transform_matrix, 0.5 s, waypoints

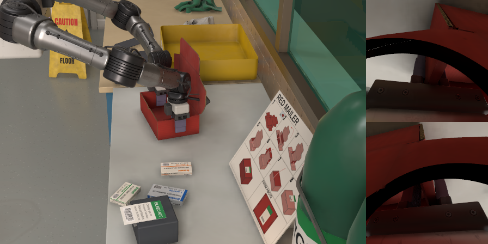R 544 -191 837, 2 -7 -100, 24 -97 8, 26. L 489 26 827, 0 0 -100, 24 -97 0, 9. Camera 413 -1868 1827, 8 86 -50, 100 -8 1
right matrix: 0.970 0.241 0.020 0.544 0.242 -0.967 -0.074 -0.191 0.002 0.076 -0.997 0.837; gripper: 0.026
left matrix: 0.970 0.244 0.000 0.489 0.244 -0.970 -0.003 0.026 -0.001 0.003 -1.000 0.827; gripper: 0.009

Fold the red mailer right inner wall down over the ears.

right matrix: 0.970 0.243 0.006 0.543 0.243 -0.970 -0.030 -0.194 -0.002 0.031 -1.000 0.831; gripper: 0.010
left matrix: 0.970 0.245 -0.006 0.486 0.245 -0.970 -0.002 0.028 -0.006 0.000 -1.000 0.822
